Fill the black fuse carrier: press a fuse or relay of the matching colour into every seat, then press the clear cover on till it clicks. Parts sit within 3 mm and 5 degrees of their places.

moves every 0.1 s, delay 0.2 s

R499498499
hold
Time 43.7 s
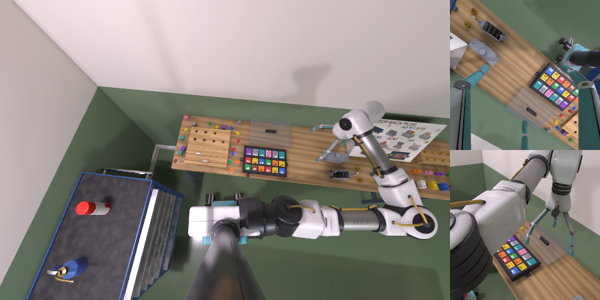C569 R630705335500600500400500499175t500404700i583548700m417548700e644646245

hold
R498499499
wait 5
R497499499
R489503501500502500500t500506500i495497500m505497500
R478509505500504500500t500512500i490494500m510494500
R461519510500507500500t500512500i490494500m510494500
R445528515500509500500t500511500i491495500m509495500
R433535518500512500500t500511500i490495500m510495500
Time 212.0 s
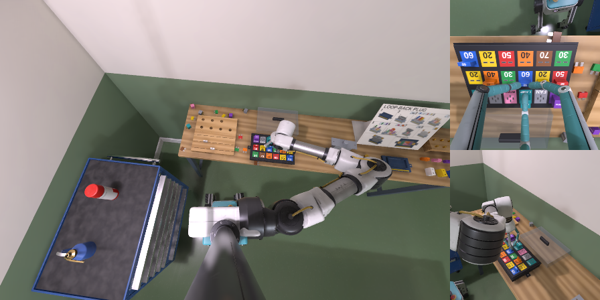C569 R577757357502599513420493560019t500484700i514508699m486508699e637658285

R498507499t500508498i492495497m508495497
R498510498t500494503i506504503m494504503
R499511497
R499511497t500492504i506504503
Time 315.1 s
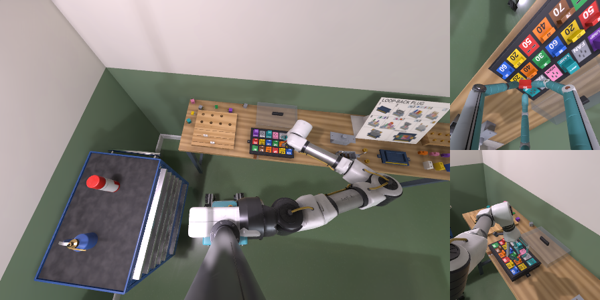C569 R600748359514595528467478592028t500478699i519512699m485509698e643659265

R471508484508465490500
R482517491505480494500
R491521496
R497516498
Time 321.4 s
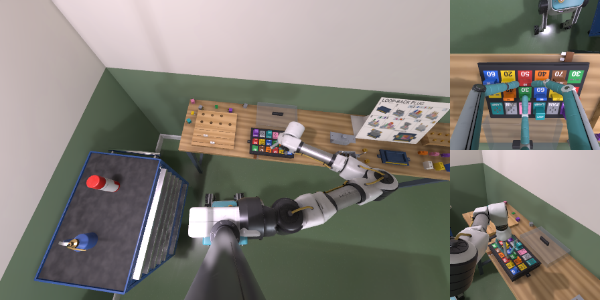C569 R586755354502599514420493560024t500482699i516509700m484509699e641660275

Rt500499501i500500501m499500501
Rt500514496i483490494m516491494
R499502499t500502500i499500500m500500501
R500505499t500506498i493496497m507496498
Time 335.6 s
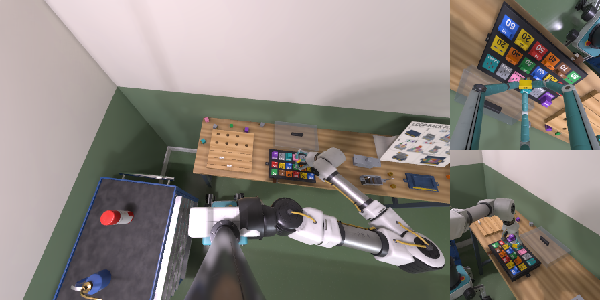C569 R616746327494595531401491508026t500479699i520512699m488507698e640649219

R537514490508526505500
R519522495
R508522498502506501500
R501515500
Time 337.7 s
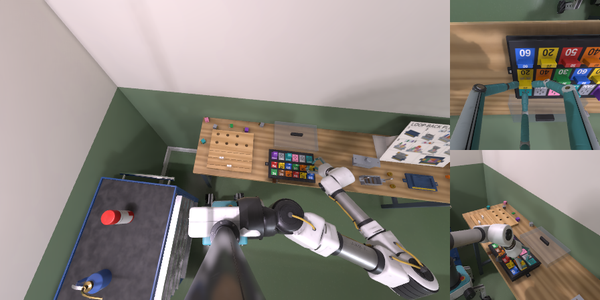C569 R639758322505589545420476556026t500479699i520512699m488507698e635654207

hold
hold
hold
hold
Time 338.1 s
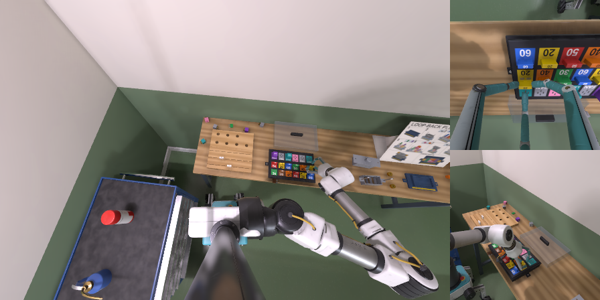C569 R639759322505589545420476555026t500479699i519512699m488507698e636654207

Rt500505499i493493498m502499499
Rt500509498i488490496m507496498
R499500501t500511497i485488495m509495497
R498501501t500509498i488489496m505497499
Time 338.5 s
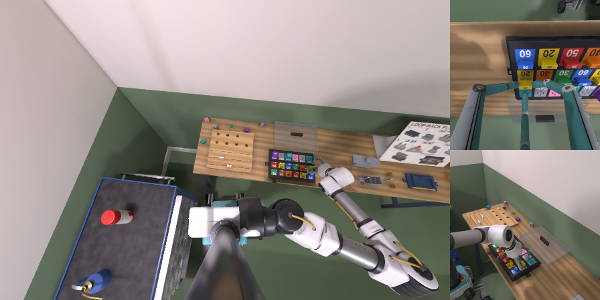C569 R639759322505589545420477556026t500479699i519512699m488507697e636654207

R498502502t500505499i493491497m497502501
R498504501t500506499i492489497m497502501
R499505501t500507498i491488496m499500500
R499506500t500509498i489488496m503498499
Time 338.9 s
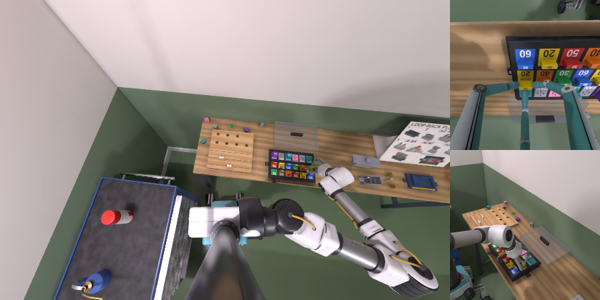C569 R639760322505589545420477555021t500480699i518512699m493504696e636654207

R499505501t500511497i488487495m505497498
Rt500512497i487486495m505497498
Ri487485495
hold
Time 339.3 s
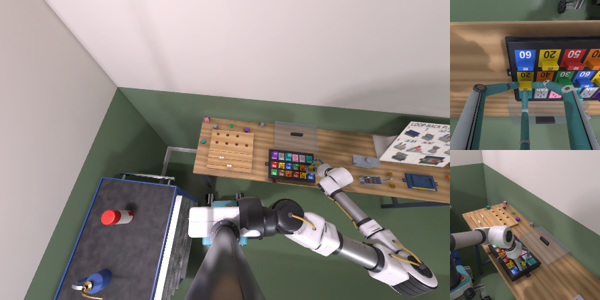C568 R639761322505589545420477555018t500480699i517513698m495503695e636654208

Ri488484495m503499499
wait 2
Rt500506499i494492498m501499500
R499501501t500499500i499500500m499500500
Ri501500500
R499499501t500498500i502500500m499501500
Rt500498500i502500500m498501500
R498497500i502500500
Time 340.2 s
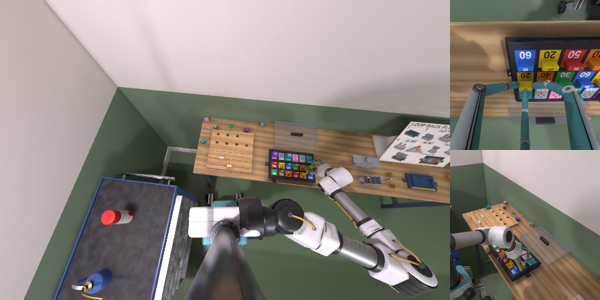C568 R639761322505589545420477555021t500479699i518514699m495503695e636654208

Rm498501500
R498497500t500501500
R499495500
R499491500i501501500
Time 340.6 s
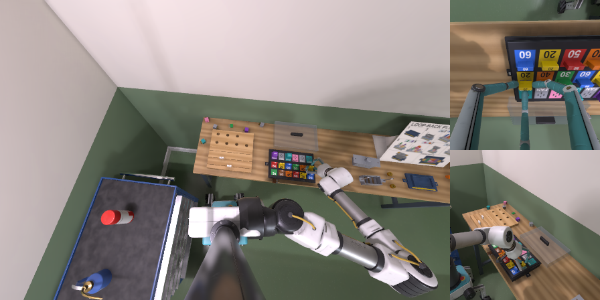C569 R639761322505589545420477556025t500477699i520514699m492504695e636654208

R498488500
R498486500498500500500
R499487501496500500500i499499500
R499488502493500500500i497499500
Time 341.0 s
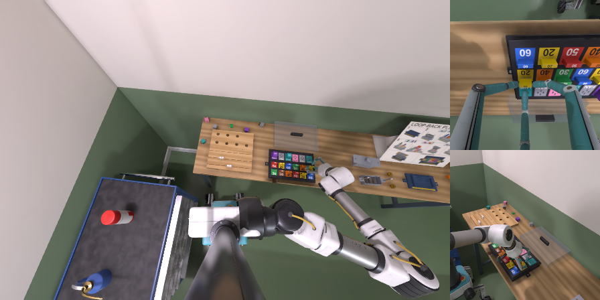C569 R639758322505589545420477556025t500477699i521514699m492504695e636653207

R499491502490500501500i498498500m493504502e508496518
R499494502487500501500t500499500i500499501m490506503e510498524
R499497503485499501500i502499501m490506503e511500530
R499500503483499501500
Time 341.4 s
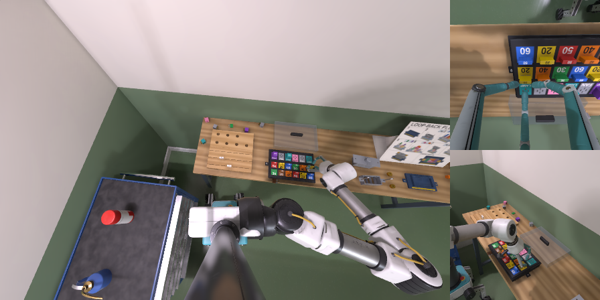C569 R639757322504593536420481558028t500478699i519513699m486508697e637653211

R499501503483499502500t500499500m497502501
R498501503485500502500
R498500501490500501500
hold
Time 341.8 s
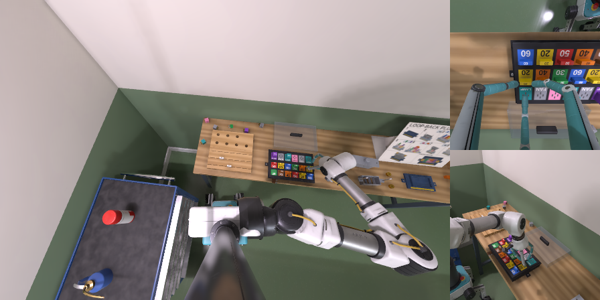C569 R639758322503598521420490559034t500476699i520512700m480511699e640653220

R499499499
hold
hold
hold
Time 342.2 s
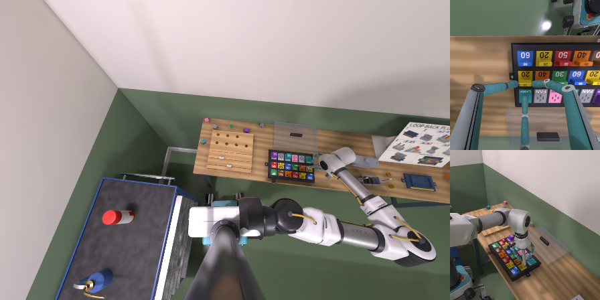C569 R639758322502599514420493560034t500476699i520512700m480511699e642653225

hold
R499500499t500505500i495497500m504498500
Rt500510500i491494500m509495500
R499501499t500504499i494496498m506496498
Rt500517494i478487491m522487491
R499500500499500500500t500503501i498499501m502499501
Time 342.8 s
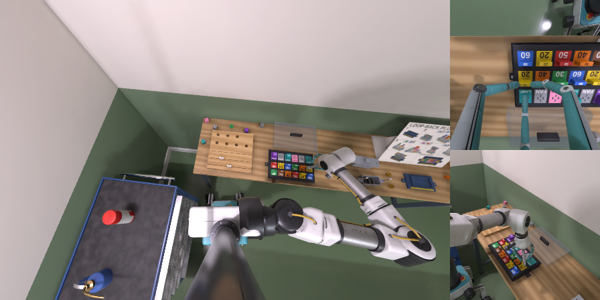C569 R639759322502599514420493560024t500481699i516509700m484509699e642653226

R499501500t500507499i492495498m508496498
R498504500t500510497i486492494m514493495
R498508499t500497501i505503502m495503502
R498510498t500494503
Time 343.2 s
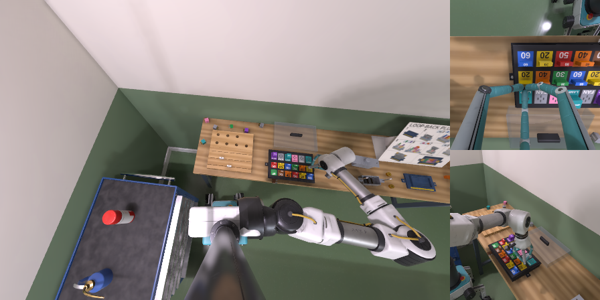C569 R639759322502599513420493560004t500490698i506503698m494504697e642653226

R499512498
R499512498t500494503i507505503
Rt500493503i508506504
Rt500491504i509505504
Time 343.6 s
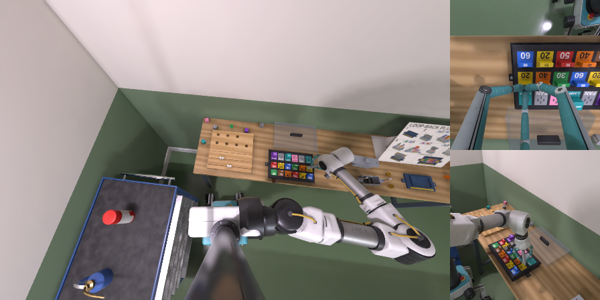C568 R639761322502599514420494560006t500491698i506503697m490506699e643653228

Rt500490504i510505504
Rt500489504i511506504
Rt500488504i511506504
Rt500487505i512507505
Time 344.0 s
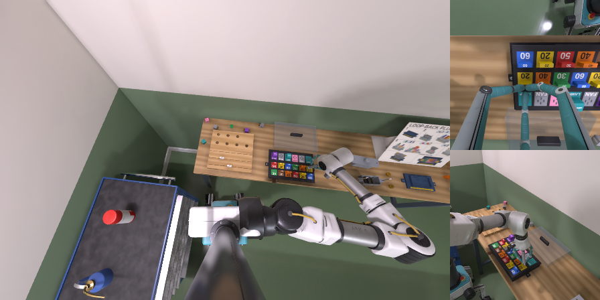C568 R640761323502599514420494560006t500492698i507504698m489506699e644653228

Rt500486505i512507505
Rt500485505i512507505
Rt500485505i512508505
Rt500484505i513508505
Rt500486504
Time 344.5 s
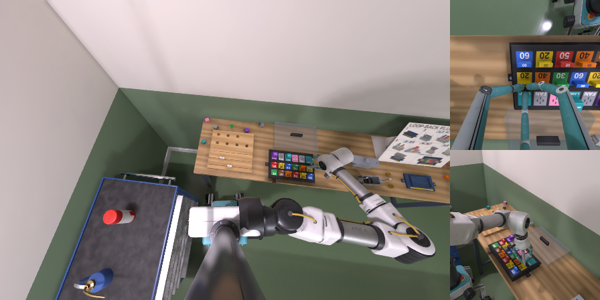C568 R640761323502599514420494560010t500490699i510506699m489506699e644653228

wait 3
Ri509504504
Rt500490503
hold
Rt500491503i509503504
hold
hold
R500500498t500487502i513505503m496503500
R495490500500501500500t500480502i519509503m491505501
R475484506500503500500t500475501i525512502m488507501
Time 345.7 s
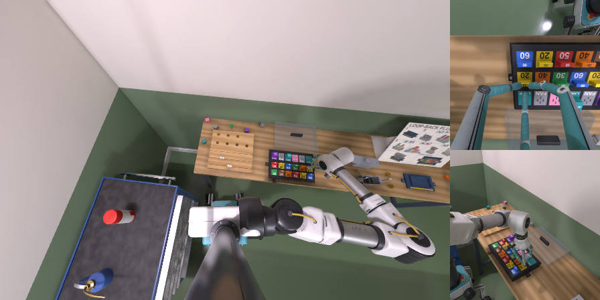C568 R640761323502599514420494560016t500485700i512508700m489506699e645653228

R451481514501507499500t500496498i512507499m491505500
R429484521500509499500t500506498i497499498
R418489524500511499500t500509499i491496498
R414493525500512500500i493497499
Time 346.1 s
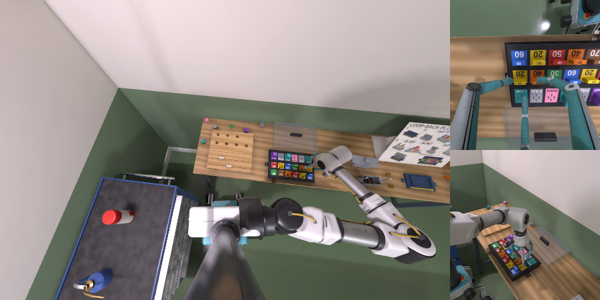C569 R630757325503599513423494563054t500465701i533518701m477513700e643653231

R413494525500512500500
R414495524500513500500
R414495524500512500500t500500499
R414495525500513500500e486510584
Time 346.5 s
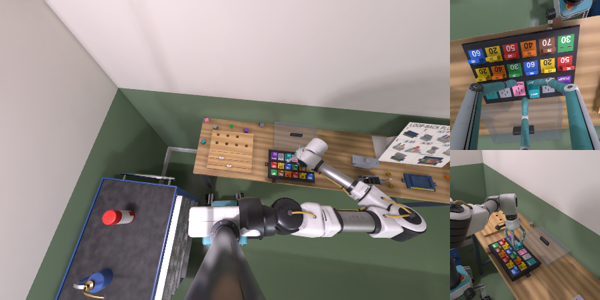C569 R603754333505599513432494573044t500472700i525515700m476514699e645656252

R413494525501512501500e478508587
R414494524501512500500e470506589
R414495524501512500500e462507588
R414495523500513500500e454507585
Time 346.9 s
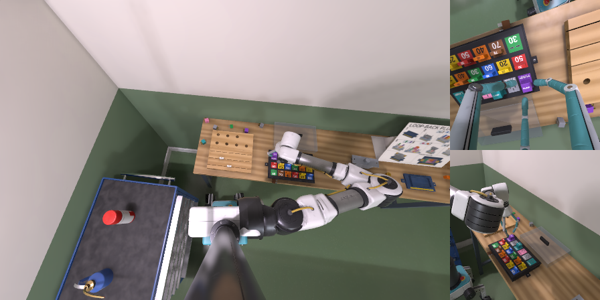C569 R579754340507599512441494581044t500472699i525515700m476514699e641660274

R414495524501513500500e446507581
R413494524501512500500e440507575
R413495523501512500500e435507569
R414494523501512500500e430507562
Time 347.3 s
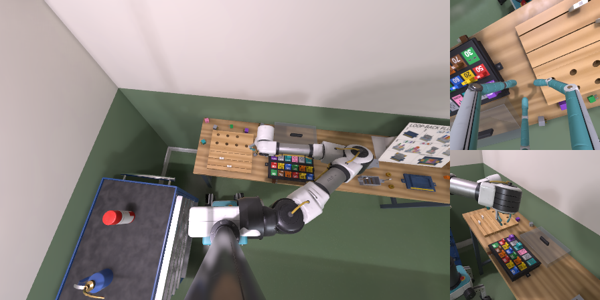C569 R552753348509599511453494588044t500472699i525515700m476514699e626662303

R414495523501512500500e427506555
R414494524501512500500e424505548
R414494524501512500500e421505541
R413494524501512500500e419505534
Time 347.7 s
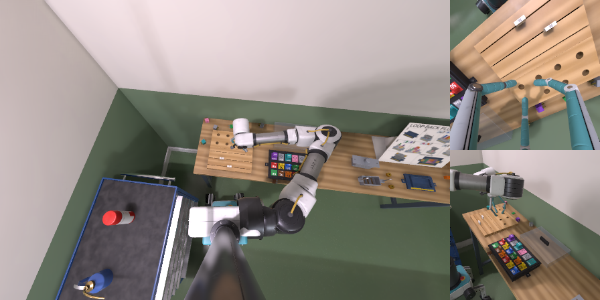C569 R525751356511599511465494594044t500472699i525515700m476514699e603664326

R414494523502512500500e418504527
R414495523502512500500e416504520
R416496523502512500500e416503513
R424502521502511501500e422506507
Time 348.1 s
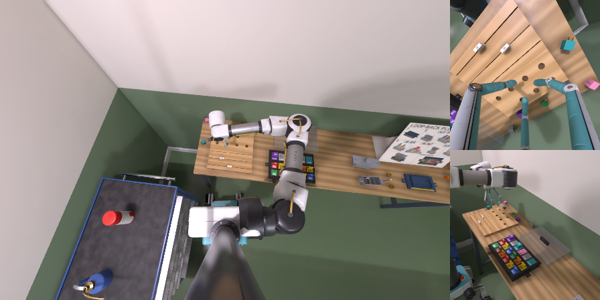C569 R497749364513599509479494597044t500472699i525515700m476514699e576665338

R436510517502509501500
R458519510
R479523505
R493518501
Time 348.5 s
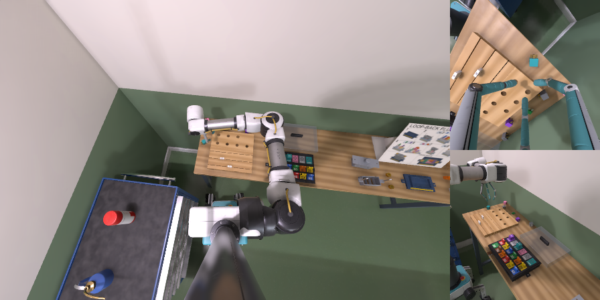C569 R471751372515599509492492599044t500472699i525515700m476514699e547668342

hold
R499503498500500500500
hold
hold
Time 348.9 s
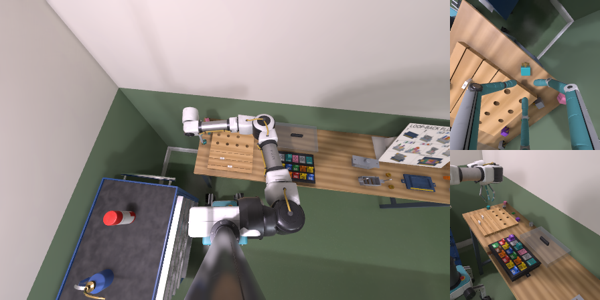C569 R468756373514599509493492599044t500472699i525515700m476514699e545671341

hold
R500507499
R500516499
R500525499501499500500
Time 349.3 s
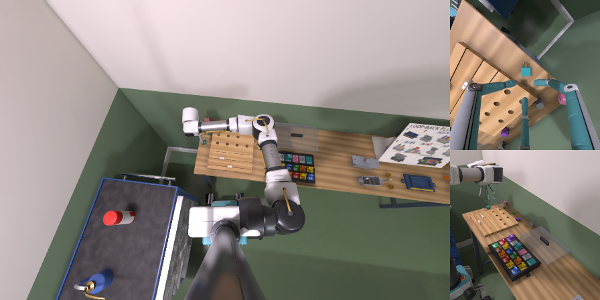C569 R468757373515599509494492599044t500472699i525515700m476514699e545671341

R499529500
R499530499
R499528499e496513497
R499525499
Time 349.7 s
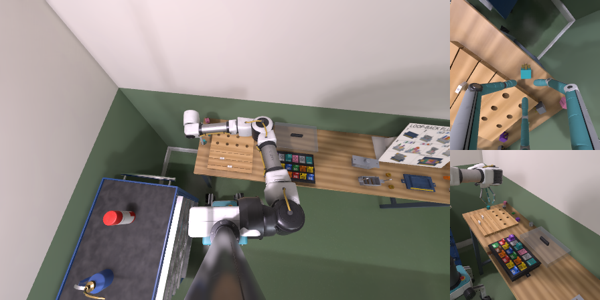C569 R468764373515598510493491599044t500472699i525515700m476514699e544676340

R499521499
R499513499
R500507499
hold
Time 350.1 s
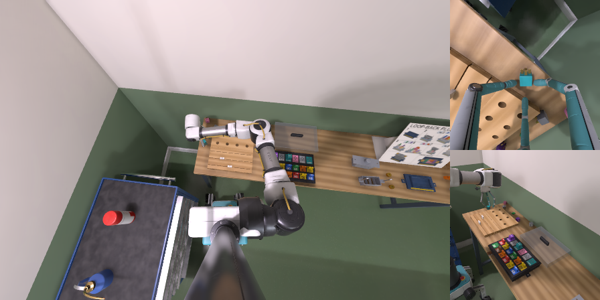C569 R468772373515598510493491599044t500472699i525515700m476514699e543679339

hold
hold
R499499499
Rt500504500i495497499m504498500
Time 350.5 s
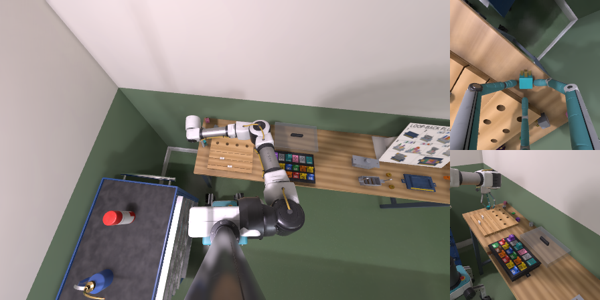C569 R468774373514598510493491599044t500472699i525515700m476514699e543680339

hold
Rt500504500i495497500m504498500
Rt500504500i496498500m504498500
Rt500500501i500500501m500499500
Rt500503499i495497498m505497498
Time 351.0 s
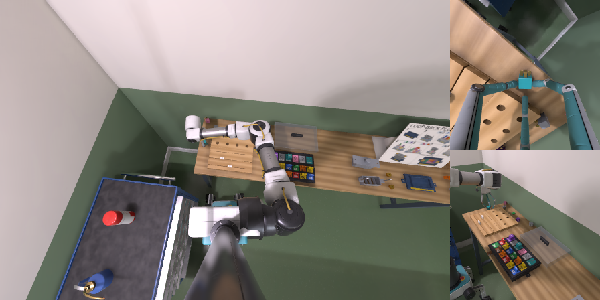C569 R468774373514598510493491599033t500477699i519511700m481511699e543680339

Rt500503499
Rt500504499i494496498m505497499
Ri497496499
Rt500504499
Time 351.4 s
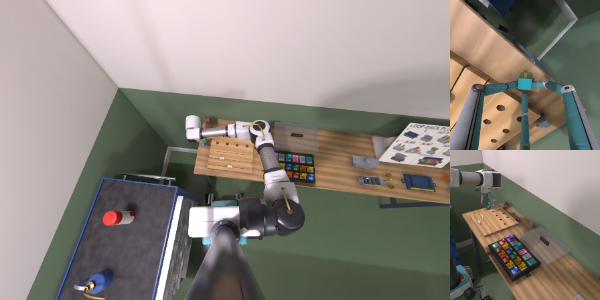C569 R468774373514598510493491599027t500478699i517511699m485509698e543680339

hold
hold
R499488499
R502475499
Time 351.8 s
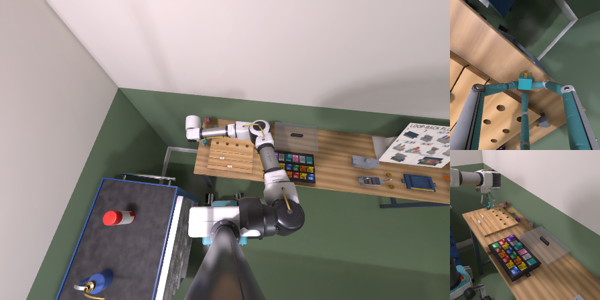C569 R468774373514598510493491599026t500478699i517511699m487507698e543680339

R512459497500501499500
R527452494500503498500e530473507
R548457491499505497500e546474506
R566470487499508496500e559479502
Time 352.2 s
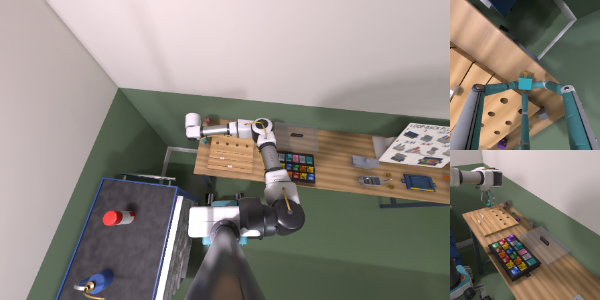C569 R471764373515598510493491599026t500478699i517511699m487507698e548675341

R578483485499509495500e567487496
R583489484499510495500e569490491
R585492483499509495500e569492486
R585493483499509494500i498495499e568492482
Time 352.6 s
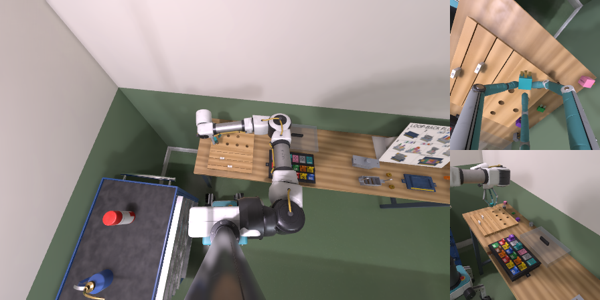C569 R491756369519598508501491600026t500478699i517511699m487507698e562669341

R585494483500509494500e567491478
R585494483500510494500e565491474
R584494483500510494500e564491470
R584494483500510494500e562491465
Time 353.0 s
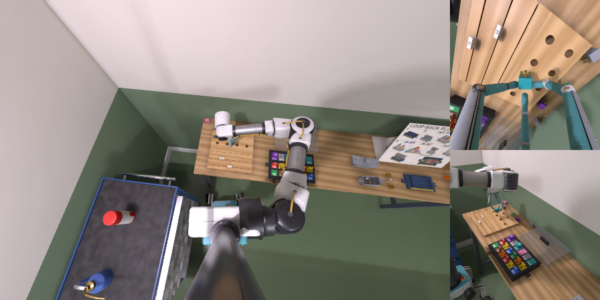C569 R519754364525597506511491599026t500478699i518511699m487507698e585667335

R584494483500509494500e560491461
R585494483500509494500e558491457
R585494483501509493500e555492454
R585493482501509493500e552492451
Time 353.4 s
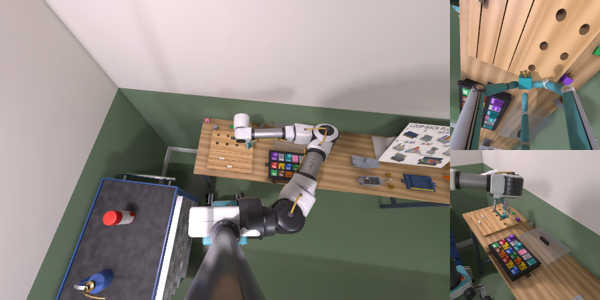C569 R547753358531595503521490597026t500478699i518511699m487507698e605664325

R585493482501509493500e549492447
R584494483501509494500e545493445
R585493483501509494500e541493443
R584494483501509494500e537495442
